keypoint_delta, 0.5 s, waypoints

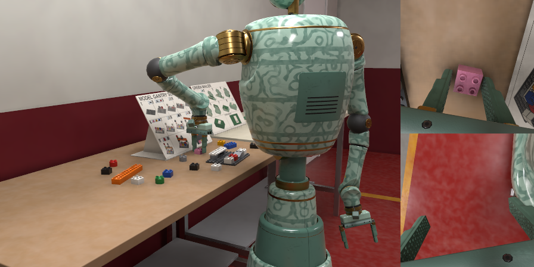R 651 763 1584, 21 96 -20, -98 21 -1, 110. L -7 422 1811, 0 100 -1, -81 0 59, 41. Base. Camera 1301, 0 19 98, 100 1 0

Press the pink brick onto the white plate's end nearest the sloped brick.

R500500500 L515475494518500486481500516
